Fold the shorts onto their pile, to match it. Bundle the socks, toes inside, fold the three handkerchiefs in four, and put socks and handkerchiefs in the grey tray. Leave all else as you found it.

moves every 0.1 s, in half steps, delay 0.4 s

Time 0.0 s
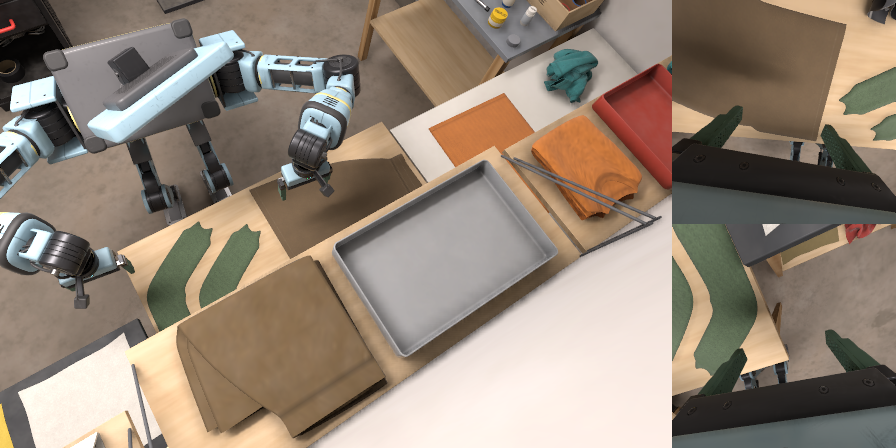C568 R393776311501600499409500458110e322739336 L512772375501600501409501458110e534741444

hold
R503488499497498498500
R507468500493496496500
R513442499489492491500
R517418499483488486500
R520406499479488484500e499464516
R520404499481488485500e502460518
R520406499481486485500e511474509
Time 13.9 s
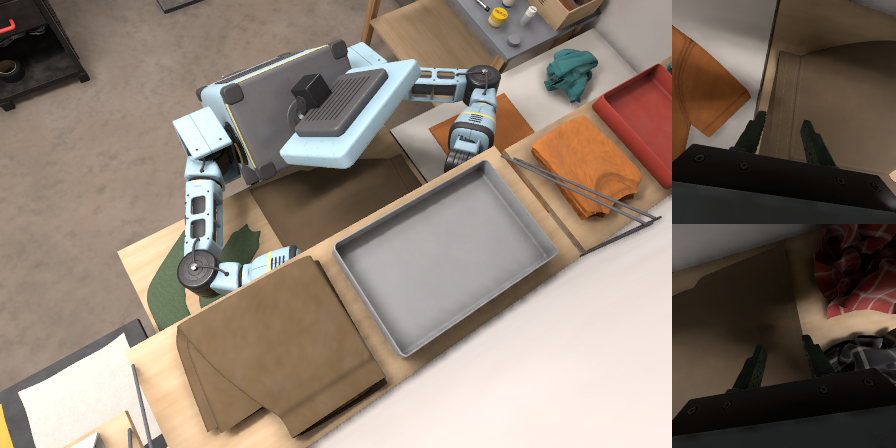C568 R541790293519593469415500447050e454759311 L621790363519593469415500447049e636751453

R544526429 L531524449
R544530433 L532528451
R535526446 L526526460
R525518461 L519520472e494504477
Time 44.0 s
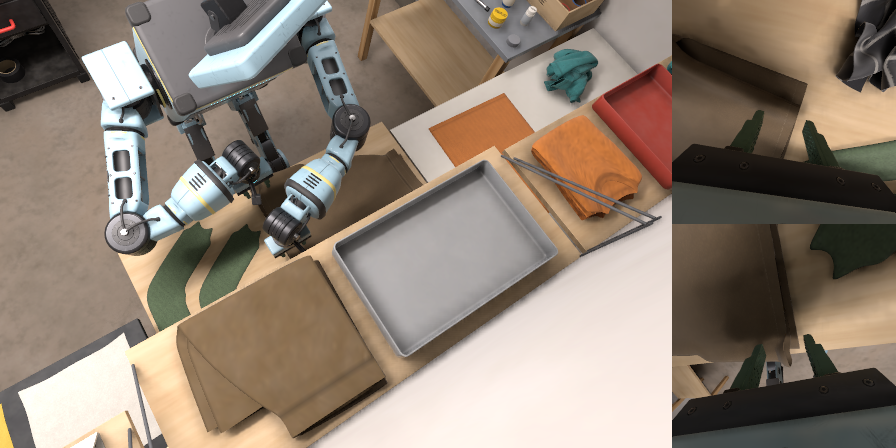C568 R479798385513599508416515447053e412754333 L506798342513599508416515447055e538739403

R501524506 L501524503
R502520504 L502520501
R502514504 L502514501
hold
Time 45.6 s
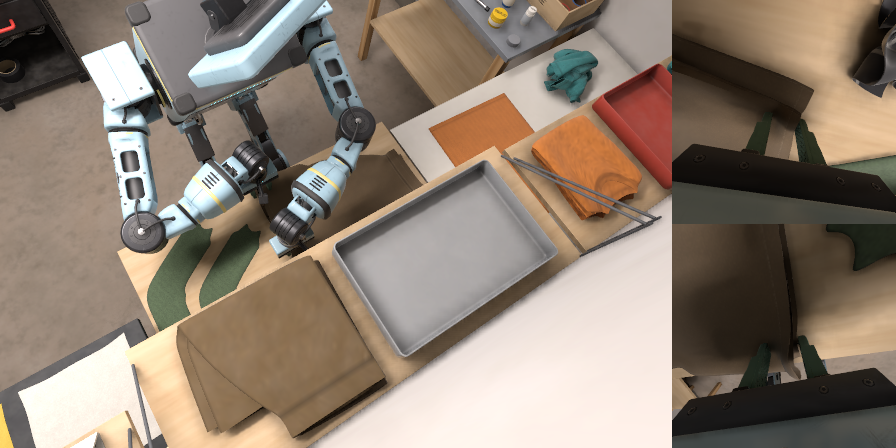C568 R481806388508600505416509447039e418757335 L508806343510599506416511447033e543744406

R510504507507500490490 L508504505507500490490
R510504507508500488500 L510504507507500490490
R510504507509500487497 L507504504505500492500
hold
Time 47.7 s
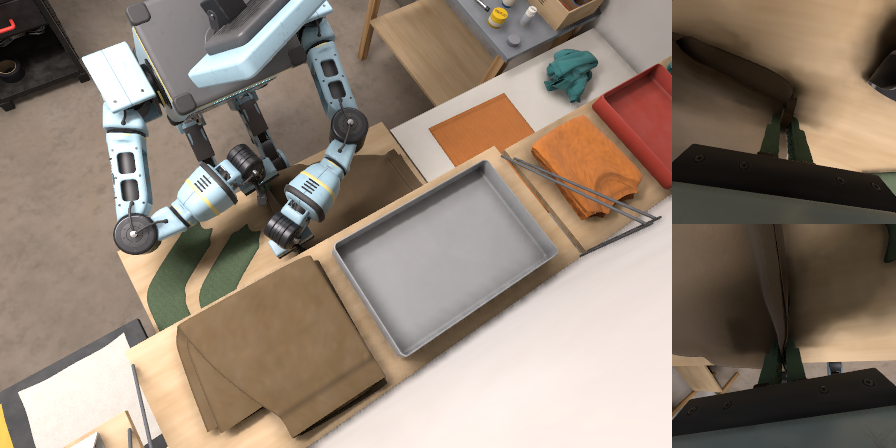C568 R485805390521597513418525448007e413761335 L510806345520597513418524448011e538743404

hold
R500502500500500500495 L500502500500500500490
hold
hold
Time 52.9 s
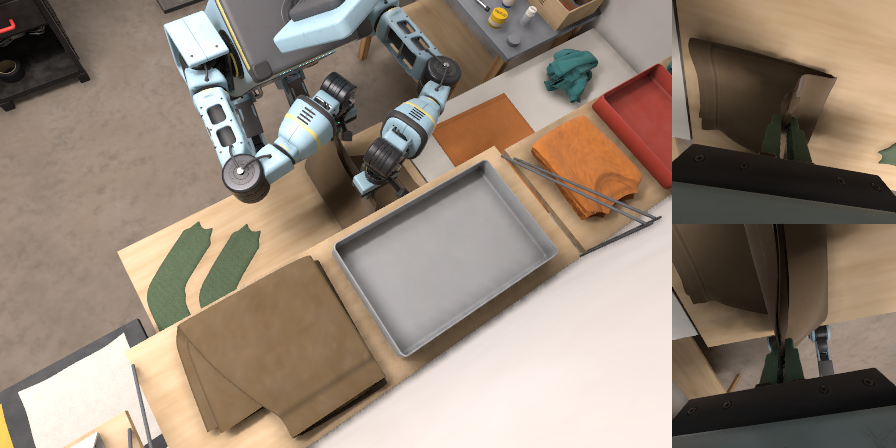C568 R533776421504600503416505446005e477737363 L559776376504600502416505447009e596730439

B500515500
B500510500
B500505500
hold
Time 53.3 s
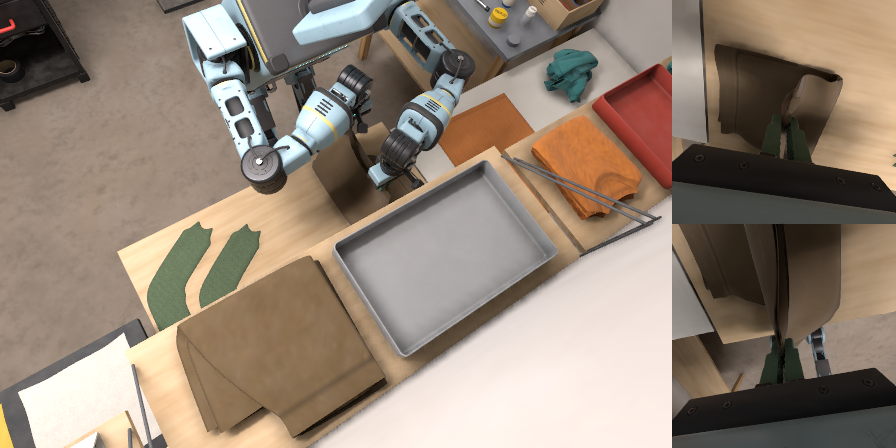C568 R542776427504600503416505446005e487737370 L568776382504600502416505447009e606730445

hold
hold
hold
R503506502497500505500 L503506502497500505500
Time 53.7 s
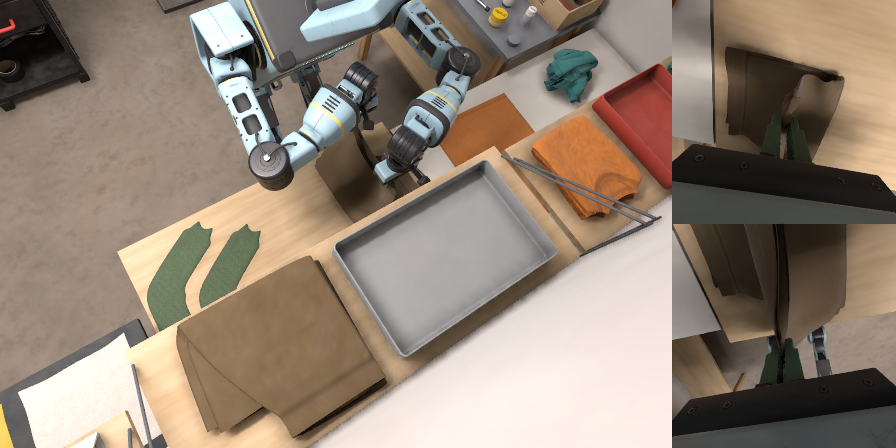C568 R546776429504600503416505446005e491737372 L572776384504600502416505447009e610730448

R505512503493500510500 L507512504493500510500
R511520505490500515500e535482516 L513520509490500515500
R513526506488500518500e546464525 L516528508488500518500
R514530507487500520500e550456530 L514532507489500521500
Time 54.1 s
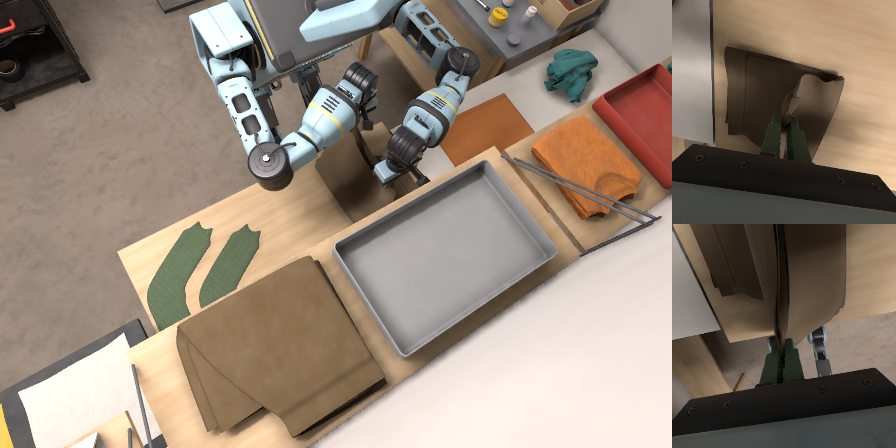C568 R545776429504600503416505446005e491737372 L571776384504600502415504447009e610730447

R513532506487500520500e550468533 L513532506489500521500
R511536505487500520500e547488531 L512534508487498520500
R510536507487500520500e547502533 L512534508486498522500
R510536507486500522500e549492539 L513536506486500522500
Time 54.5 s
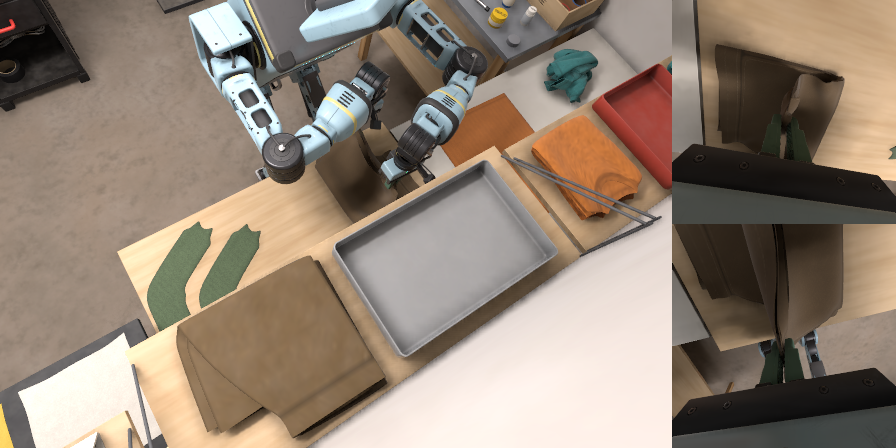C568 R548781430491599495416490447005e498733376 L574781386492599494416490447009e618735453

R511540505486500522500e550486544 L511538505487500520500
R509544504487500520500e545502541 L510542507487500520500
R508544505488500518500 L509542504487500520500
R507536504489500517500 L508534503489500517500
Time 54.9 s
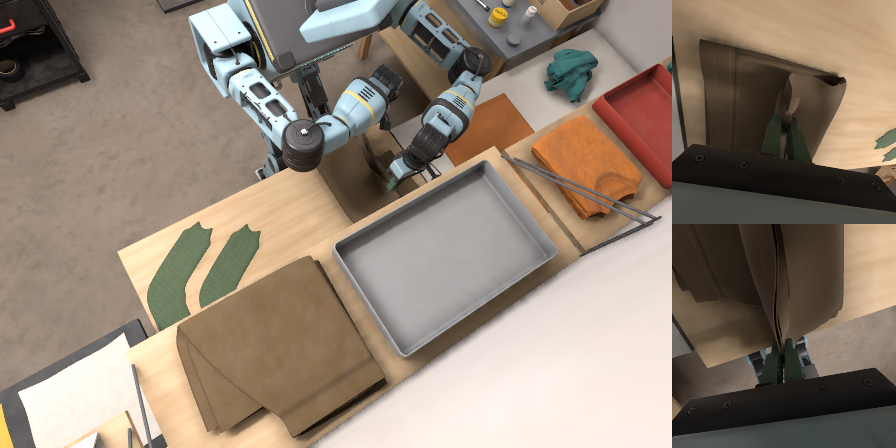C568 R550789431476596485419471449005e509729383 L577789387476596484419471448009e626745462

R503526502492500512500 L506524502492500512500
R502514501497500505500 L503514502496500507500
hold
hold
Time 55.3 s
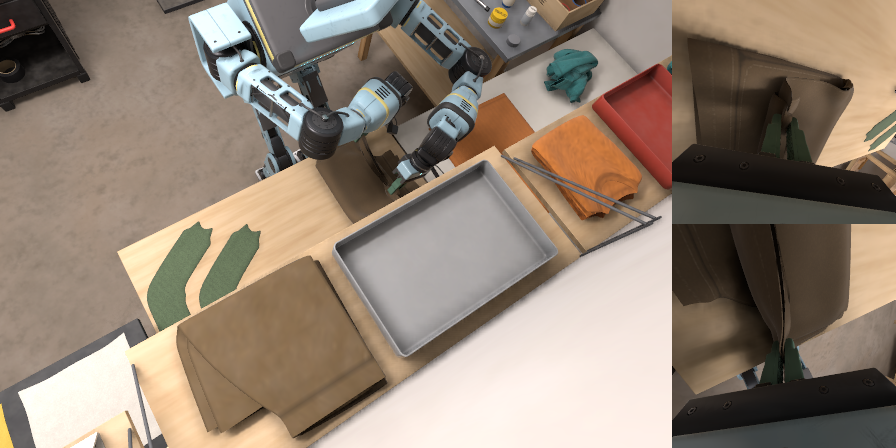C568 R552798433461589476425454453005e519730393 L579798388462589475425454452010e631754471

hold
hold
L498502499
hold
L498502499
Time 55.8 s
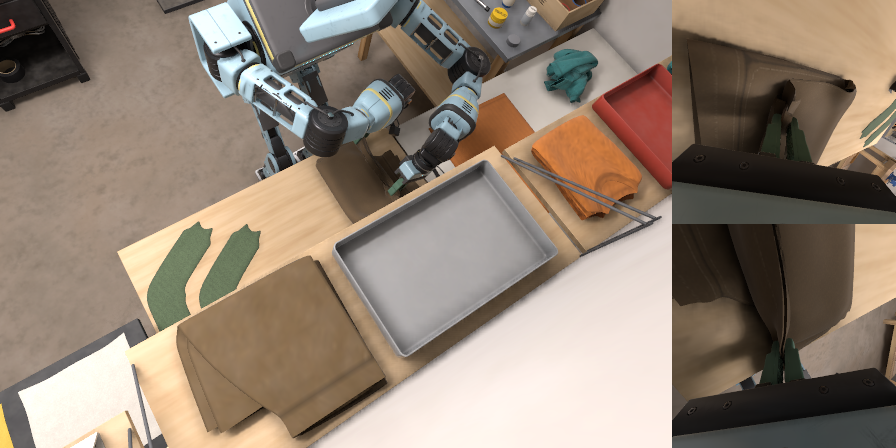C568 R553801433458587473427450454005e522732396 L579800389458587473427450454010e632758475

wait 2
R505500503508500488515 L503500502509500487510
R510500507516500475525 L505500503518500473520
R507502504518500469500 L503498502520500470500
R505502503518500469514 L504500505520500470508
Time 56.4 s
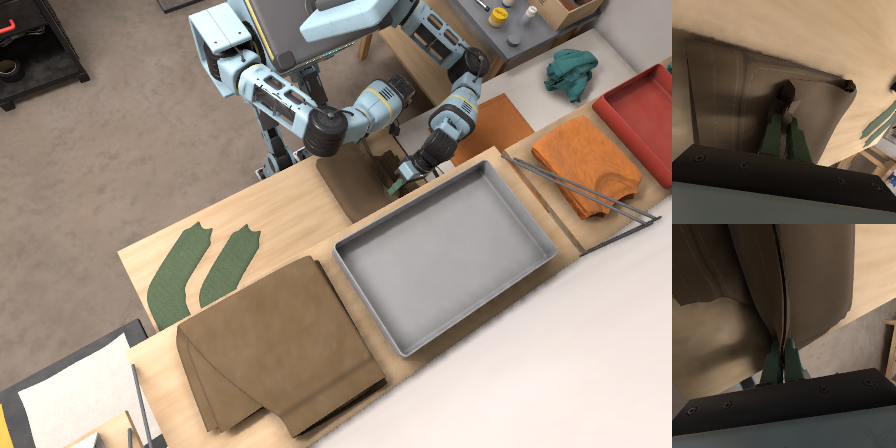C568 R553801433458587474427450454005e522732396 L579800389458587473427450454010e632758475

R505500503520500470500 L505500503520500470500
R505500503520500470500 L503500502520500470500e467464452
R502500501520500470500 L502500501519500467500
R502500501520500470500e441510459 L502500501518500469500
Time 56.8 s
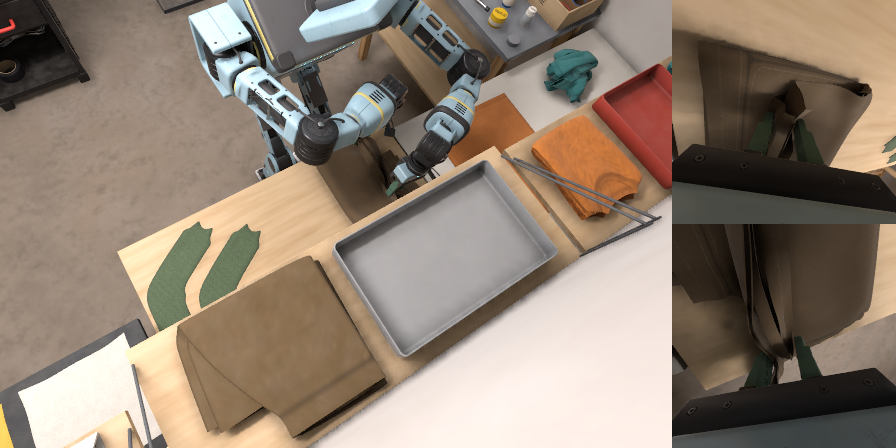C568 R554801434475595484419470449035e517732390 L580800389475595484420470449035e629753468

R507504504519500472500 L507502504518500473500
R512506508514500478500 L513504509515502477500
R521504511509500487500 L520504513509500487500
R526502515 L523500515
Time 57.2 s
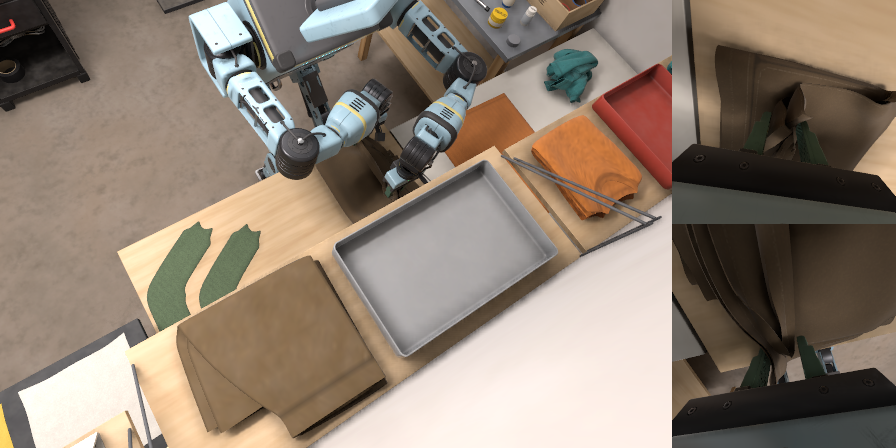C568 R555801434498600499415497447036e506734380 L581800390498600498416498446036e622746458

R530500520 L530500517500500500500
R530500520 L531500518
R528500519 L530500520
R528500519 L530500520
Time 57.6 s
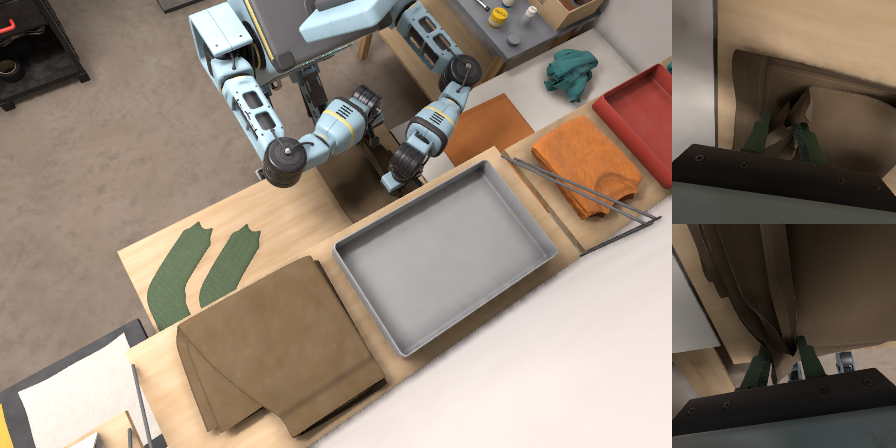C568 R558802436512599508416514447036e498738376 L584801392512599508417514447036e617743453

R531500518 L528500519e522492521
R530498517 L527496518
R522486514 L525486514
R515472510e517480514 L517474511
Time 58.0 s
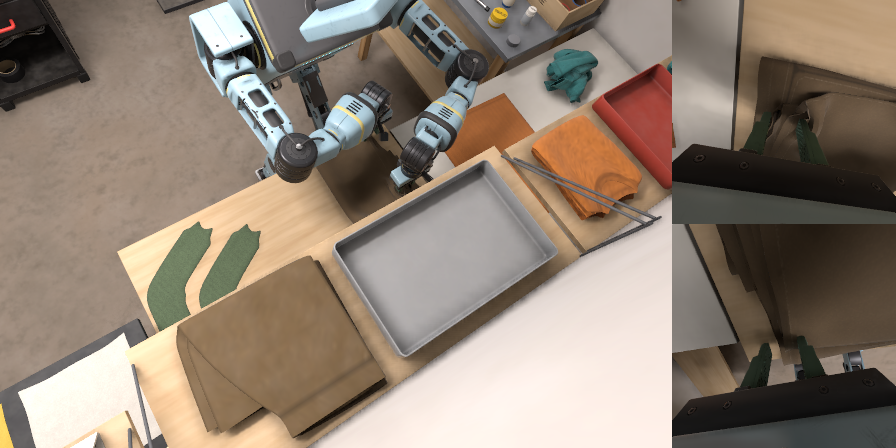C568 R565802440512599508416514447036e505739380 L591800396512599507416514447036e623743458

R509454504e507464504 L508454505
R502438501e502462501 L502438501
R493436496 L493436496
R488446492 L488446492
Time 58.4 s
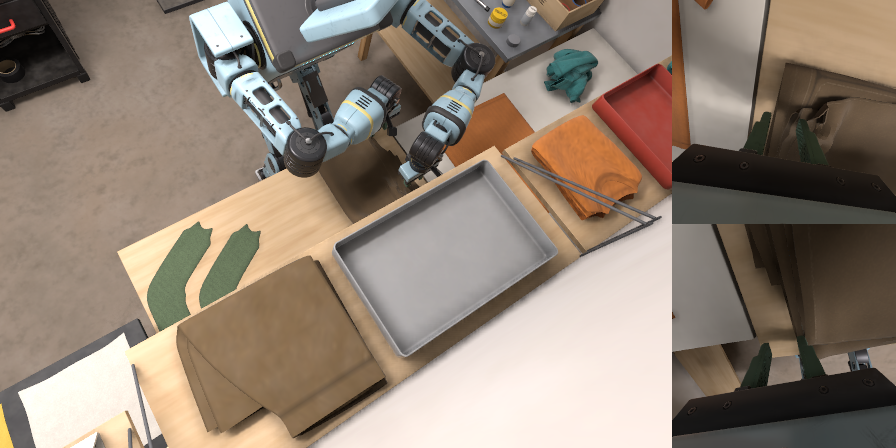C568 R571800444511599508416514447036e510739384 L597798400511599507416514447036e627742463

R492468495 L492468495
L497490498
hold
hold
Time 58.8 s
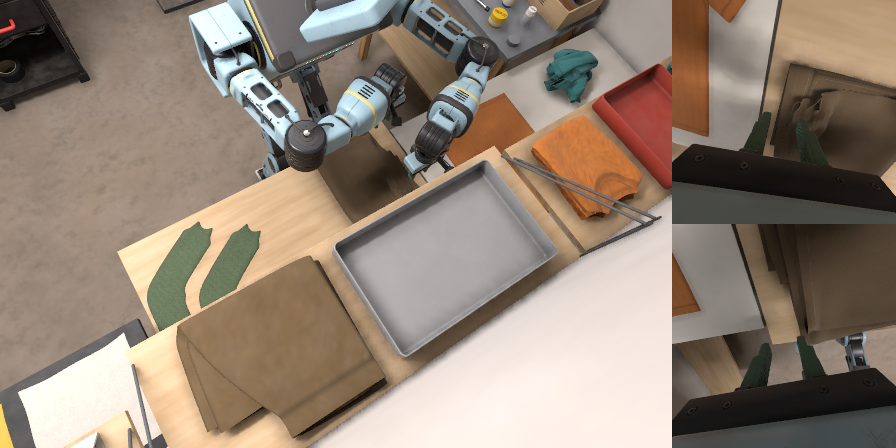C568 R570787444512599508416514447036e510731384 L596786400511599507416513447036e628736463

R500498500 L500498500
R500490500e502508501 L500490500e497506501
R500476500498500499500e501512503 L500476500498500499500e496510499
R500464500e499508504 L500462500e491506499
R500452500e500498507 L500450500e488498497
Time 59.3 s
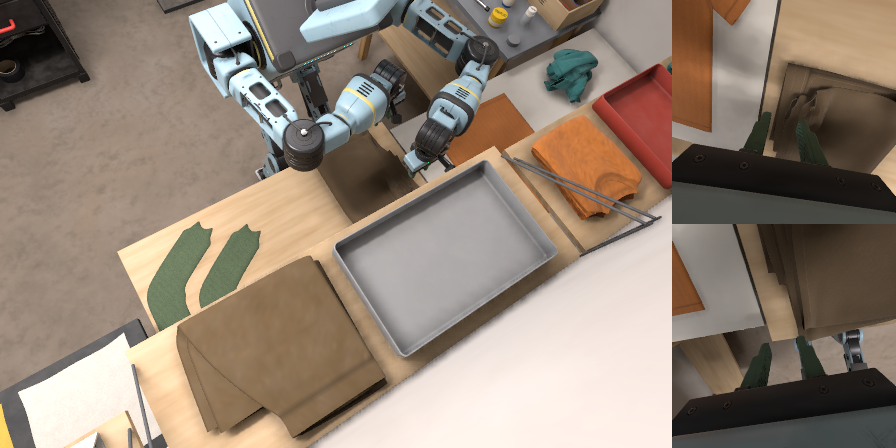C568 R570784443512599508416514447036e509729384 L596783399511599508416514447036e627734462

R500454500e500488507 L501452498e488488500
R500462500e500484507 L500462500e490484501
R501464498e497482508 L502464501e490482501
R500460500e497478508 L500460500e487480501
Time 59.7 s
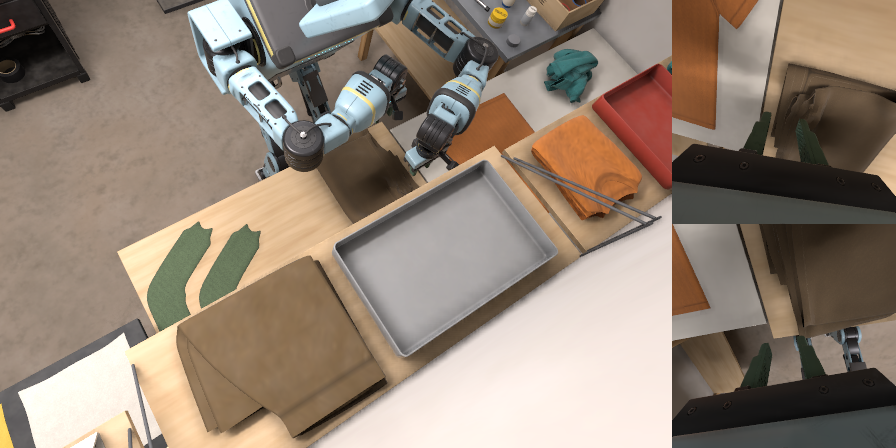C568 R570779443512599507416514447036e509731384 L595778399512599507416514447036e626735462

R500458500e498476511 L500458500e487476501
R500460500e498480511 L500460500e487476501
R500462500e497482512 L500462500e484480502
R499470502e494486513 L500472500e485480505
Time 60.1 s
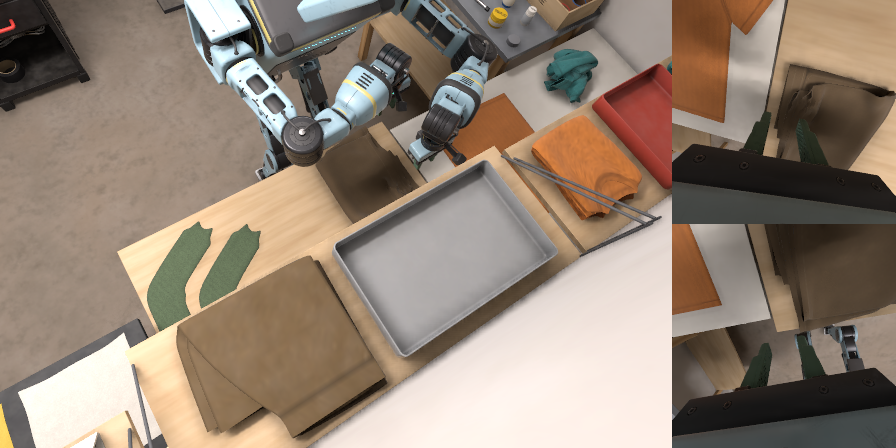C568 R570770443512599507416514447036e509727386 L596768399512599507416514447036e623732462

R499482502e494498513 L500484500e488480507
R500496500e498514511 L500500500
R500502500
hold
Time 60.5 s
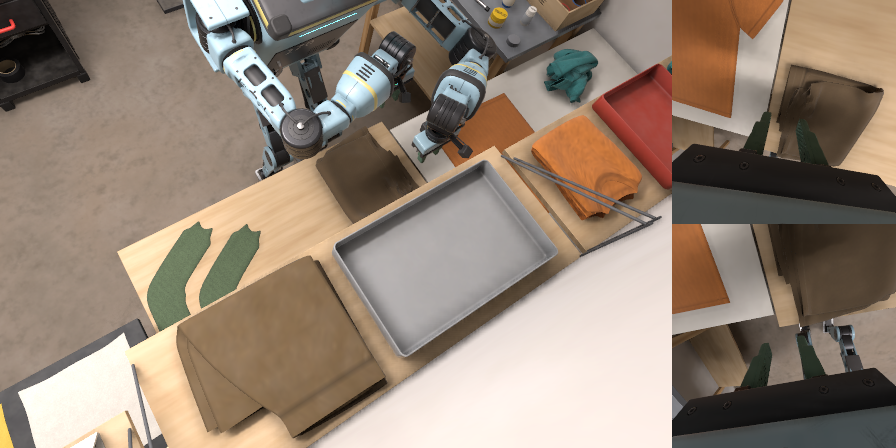C568 R570760443512599507416514447036e508723388 L596758399512599507416514447036e620727462

R500496500500500500500 L500494500500500500500
R500498500
B500499500
B501495500
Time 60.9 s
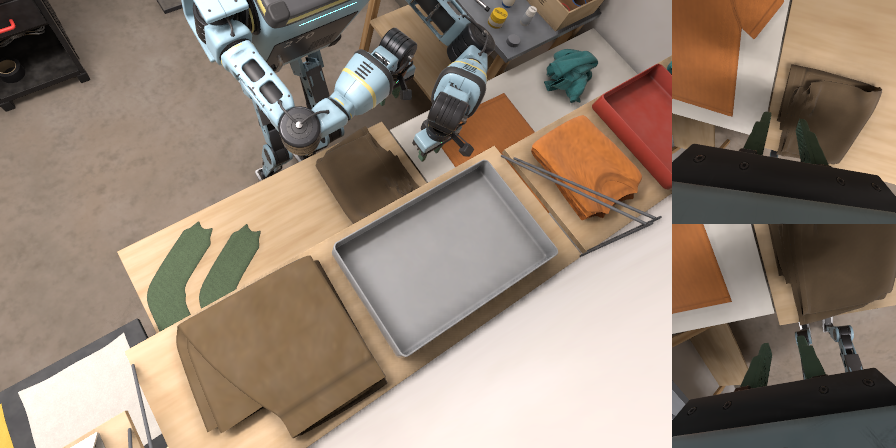C568 R570759443512599507416514447036e507724390 L596757399512599507416514447036e619725463

B502490500
B503484499
B503478499
B504473499
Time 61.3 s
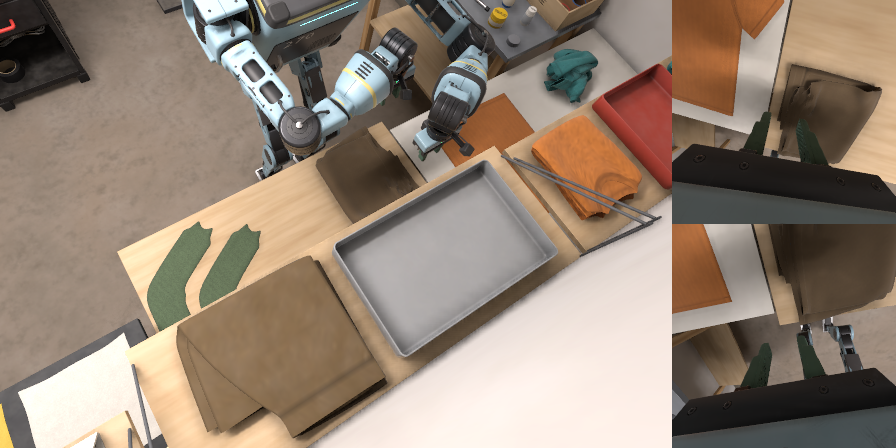C568 R570758443512599507416514447036e507724390 L596757399512599507416514447036e619725463

B505470500
B506468499
B506466499
B505466499
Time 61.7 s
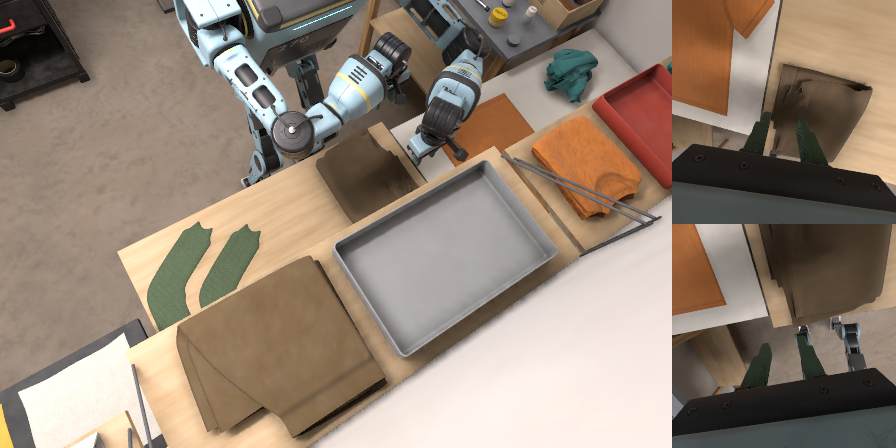C568 R565758439512599507416514447036e502724385 L590757394512599507416514447036e614724458

B505467499
B505470499
B505474500
B504478500
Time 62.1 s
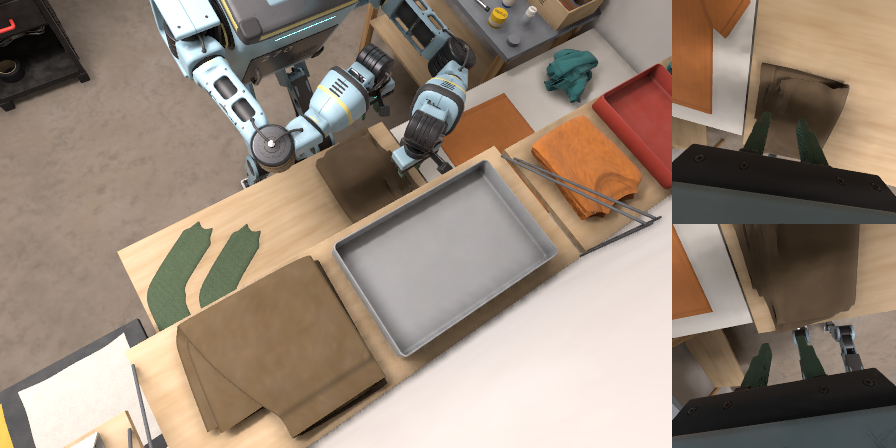C568 R554758429512599507416514448036e491724375 L579757384512599507416514447036e603724448

B503484500
B501490499
hold
hold
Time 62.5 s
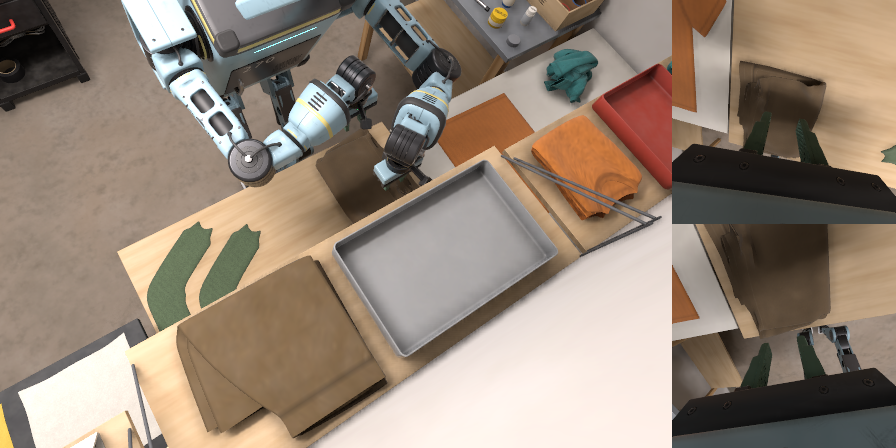C568 R543758419512599507416514448036e480724366 L569757375512599507416514447036e593724439

hold
hold
hold
hold
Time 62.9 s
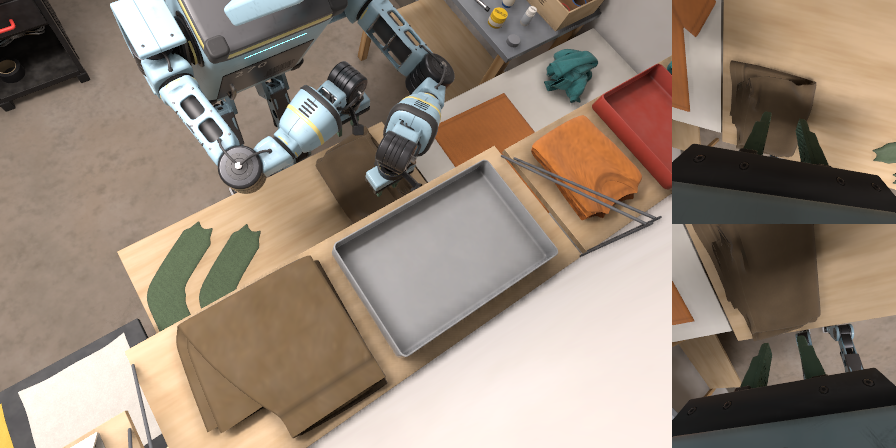C568 R539758416512599507416514448036e476724363 L565757371512599507416514447036e589724435

hold
hold
R489516495500500500505 L493516496500500500505e499496497
R477534487501500498515 L485536490501500498516e496492495
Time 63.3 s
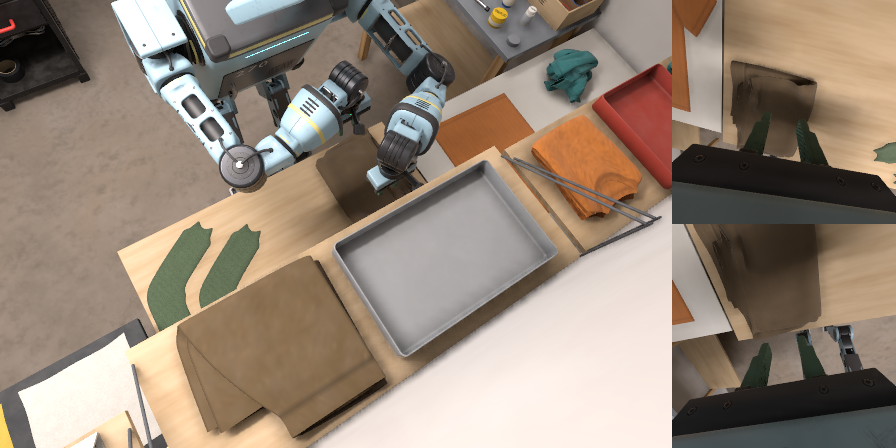C568 R539758416512599507416514448036e477724363 L565757372512599507416514447036e589724435

R469554482 L479558484e492490490
R463566480502498497511 L476572477501500498510e487490484
R463578483 L480584480502498497500e479506481
R469582485501500498500 L485584483
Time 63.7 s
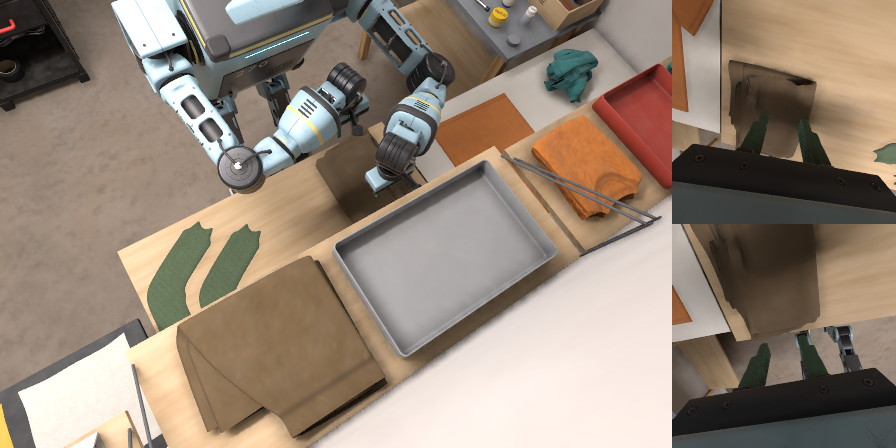C568 R538761415512599507416514448047e476724362 L564759371512599507416514447047e589724435

R476584489501500498500 L489586483
R483584493 L491586485500500500500
R489568495 L494568487
R493548496 L498548492
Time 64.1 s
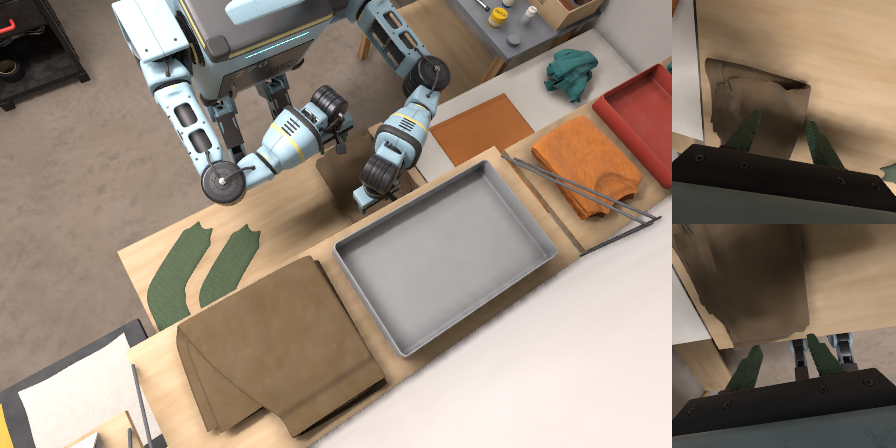C568 R530776411514599509417516447062e465733358 L559776367514599509417517447062e585723432

R498524499 L502526497
R500508500 L500508500
hold
hold
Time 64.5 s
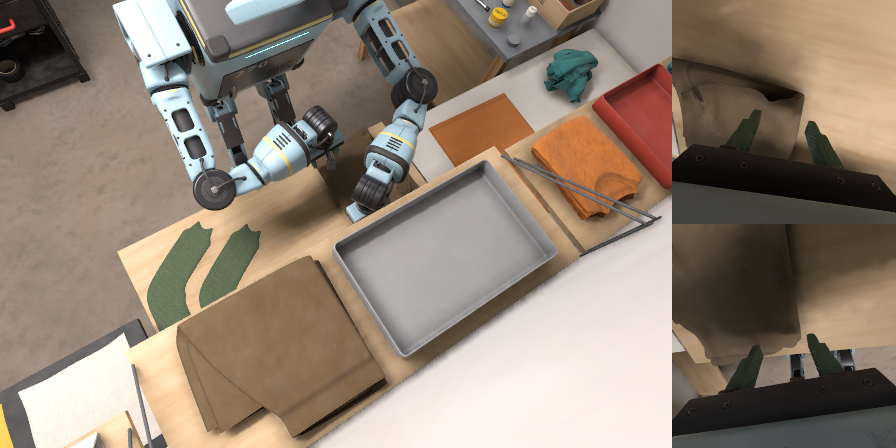C568 R527792410515599509417517447062e458743358 L558792364514598510417517447062e580732430

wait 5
R500506500 L500506500
R501514498 L500514500
R501524498 L498526499
R503530499500500500497e499506504 L499532497500500500497
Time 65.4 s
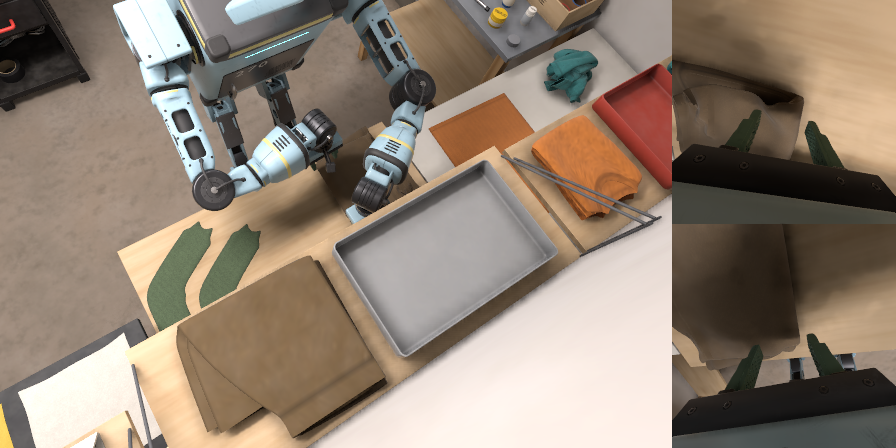C568 R527794410515599509417517448062e457745359 L558794364514599509417517447062e579733430

R503534499 L499534497
R504532498 L499532497
R501526498 L499528497
R501518498 L499520497
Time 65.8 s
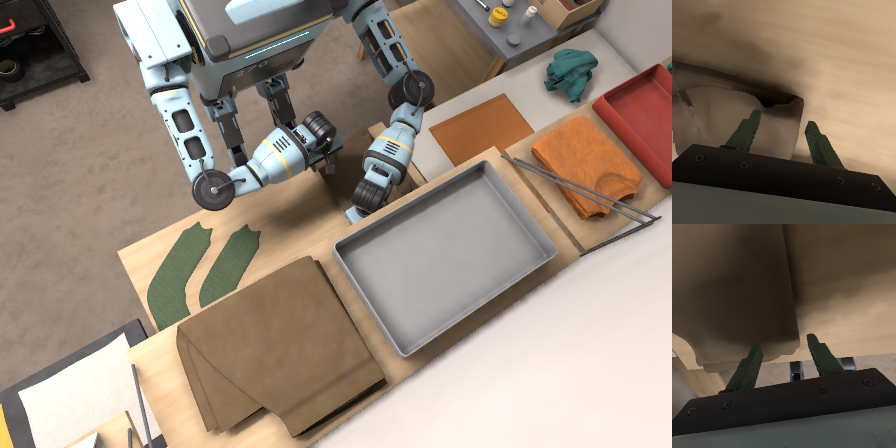C568 R527797409515599509417517447062e456746359 L558797363514599509417517447062e578735430

R500510500499500502500
L500504500499500502500
hold
hold
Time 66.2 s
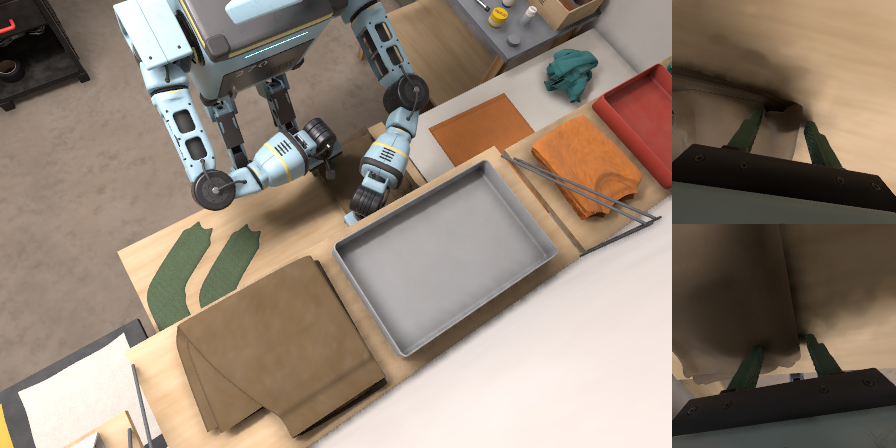C568 R528804409514599509417517447059e456748360 L558804363514599509417517447059e575738429

R503506502502500497492 L503504502502500497493
R508506505504500493484 L507504504503500495484
R512504508505500492500 L510504507504500493500
R513504506505500492490 L513502506505500492490
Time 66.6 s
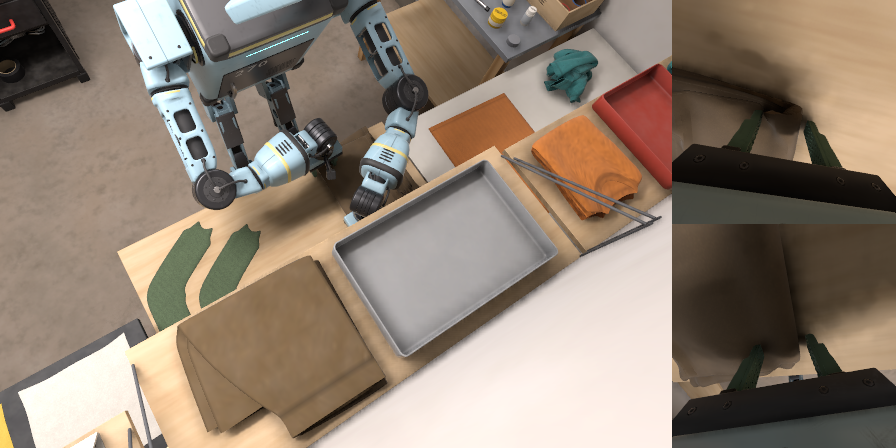C568 R528805409513599508416516447059e457748361 L558805363514599509417516447059e575738430

R513504506507500490500 L514504507507500490500
R511504505509500487490 L513504506508500488490
R510506507510500485500 L512504508509500487500e485490486
R509504508511500483490 L510504507510500485490e482490484
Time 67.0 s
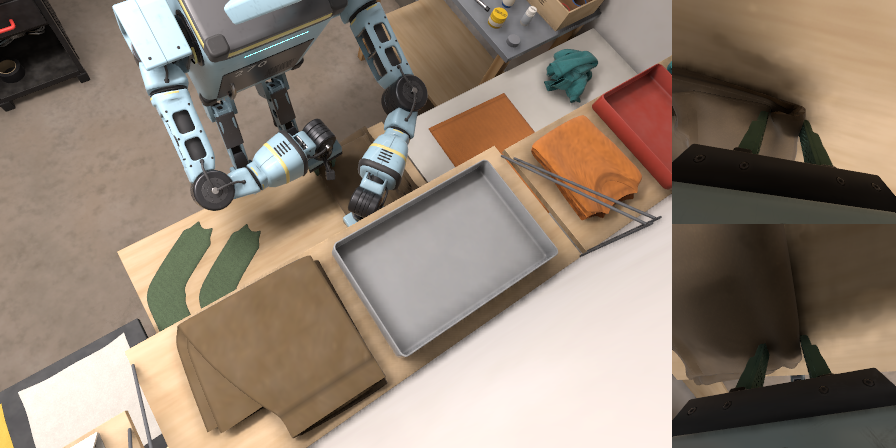C568 R529805409517598510417519448043e456749361 L559805363517598510417520448043e575738429

R512506510510500485500 L513506506509498487500
R508506505505500492500 L511506505505500492500
R508508505505500496490 L509506504503500495490
L508508503
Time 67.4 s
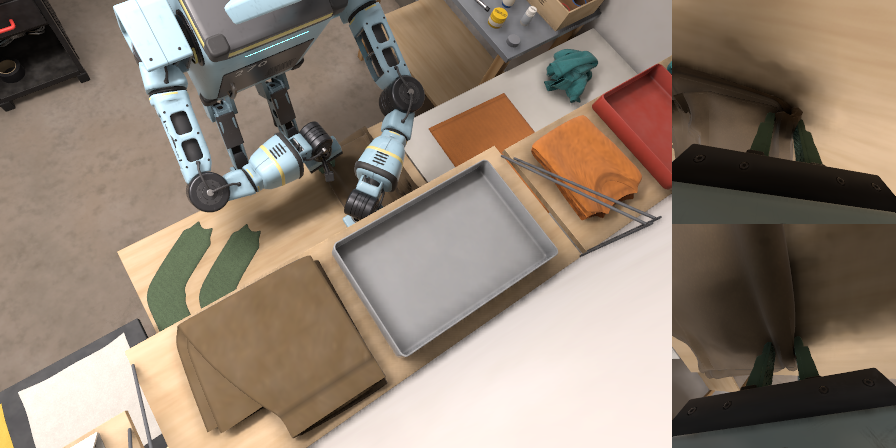C568 R530804410525596515419529449027e452751360 L560805364525596515419529449026e572736427

hold
hold
R501508503500500500492 L506508502500500500493
hold
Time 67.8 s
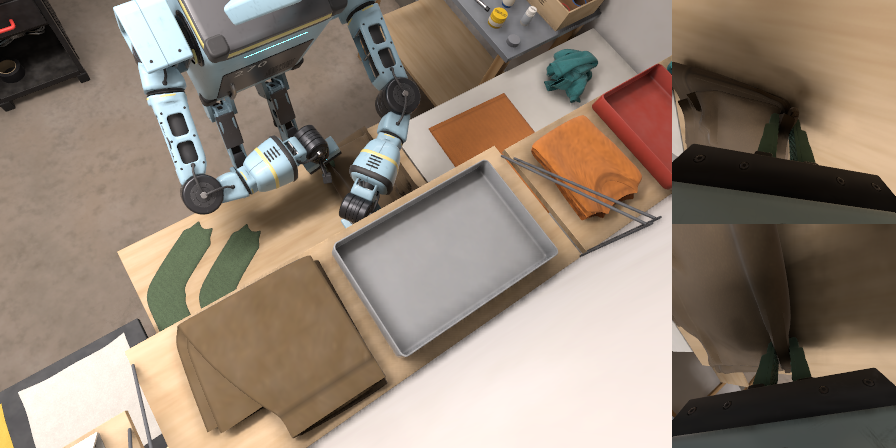C568 R532804411531593519421537450016e449753360 L562805365531593520422537450014e570736425

L504510501499500502494
L504510501497500501494
L504510501498500499494
L504510501500500500500
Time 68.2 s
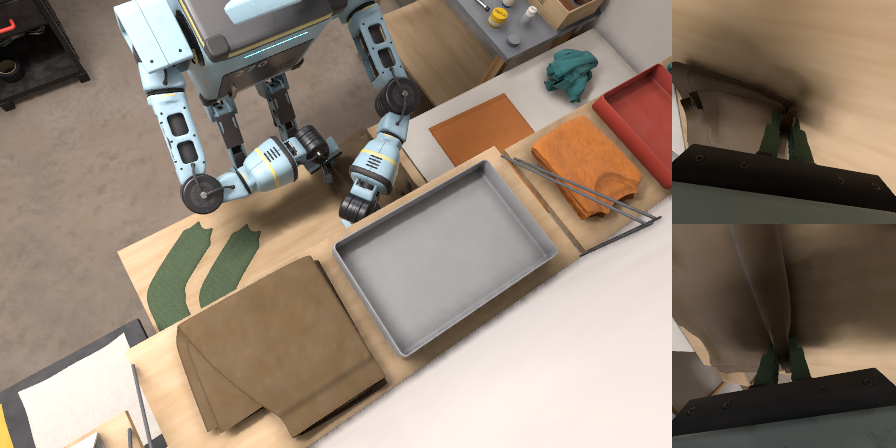C568 R532804411532593519422538451015e449753360 L562804365532593521422538450013e569736425

hold
hold
R506490506498500506500 L506492502497500505500
R510470511496500509500 L510470507495500508500
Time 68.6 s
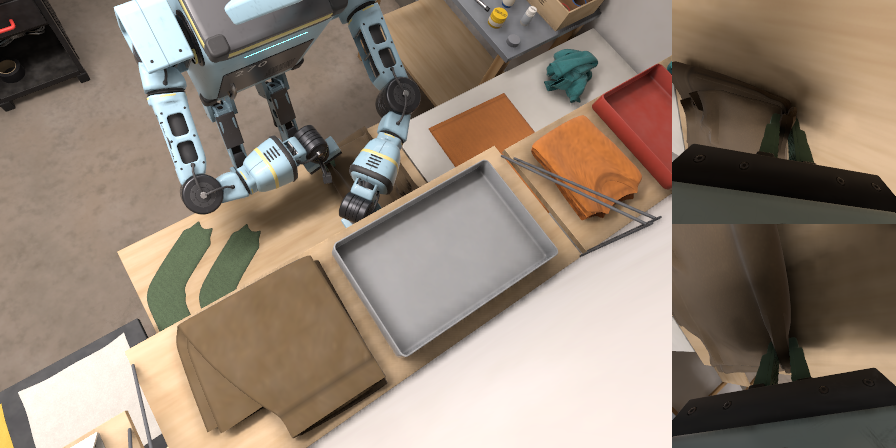C568 R532804411532593519422538451015e448753360 L562804365532593520422538450012e570736425

R516446515494498513500e555462500 L516444513492500512500
R517424518490498515500e568448502 L516424515490500515500
R514418519489500517500e569446507 L515416517489498517500
R510418518489498517500e564446511 L516414520489498517500
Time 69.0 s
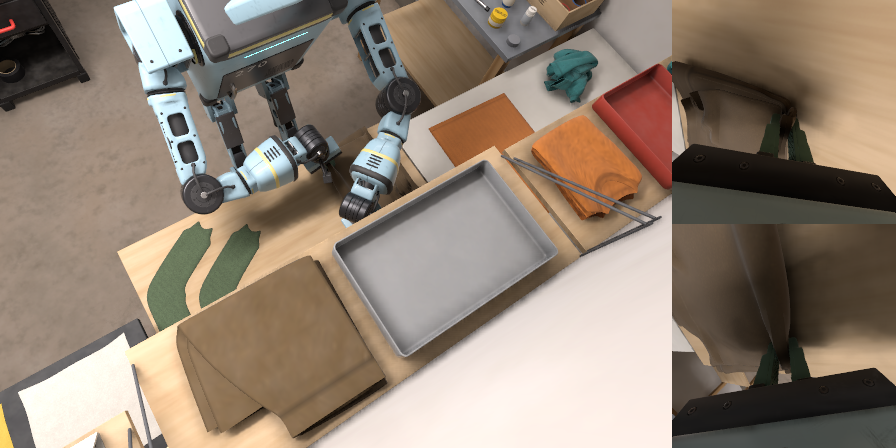C568 R532804411532593519421537451014e450753360 L562804365532593520422538450012e571735425

R506420516490494515500e557446511 L516416523490494515500
R505418515491490513500e554444512 L518416524491490513500
R502420516491490513500e551444514 L520418525491490513500
R500418514490490515500e547438516 L521416526491488513500
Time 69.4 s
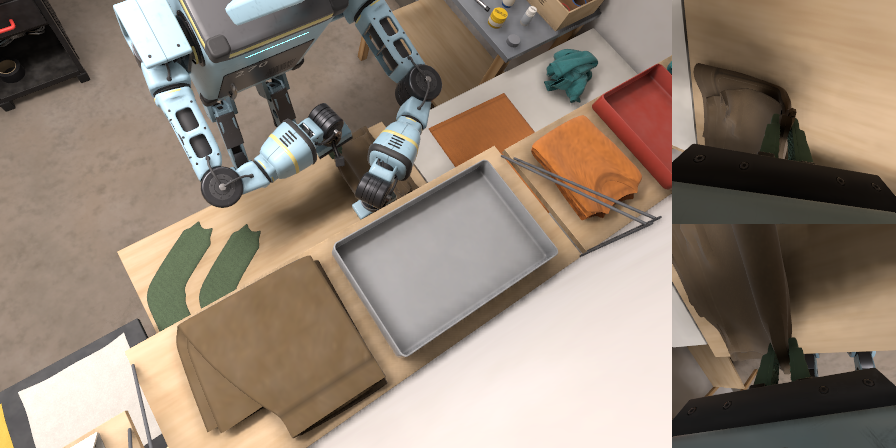C568 R536789415521597513418524448014e463743361 L565789369521597513418524448011e584730432

R498422511490488515500e542416513 L520418528490486515500
R497426508488486514500e536400511 L517422528490486515500e538464544
R496436499490482512500e522408510 L517432525490482512500e535456542
R493448493492478509500e508422505 L515446522490478508500e526468536
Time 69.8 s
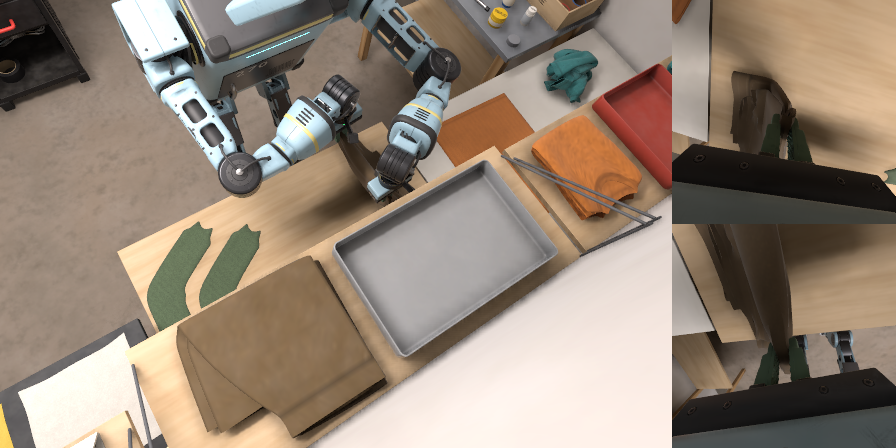C568 R537771419510599506420512442014e475731364 L569771374510599506419511442010e594724441

R485458486493476507500e498430499 L511456519493476507500e520482532
R482462481491476506500e491436496 L510460518493476507500
R479462477491476506500e484438495 L512462518491476506500
R478464476491476506500e483452493 L511464517491476506500
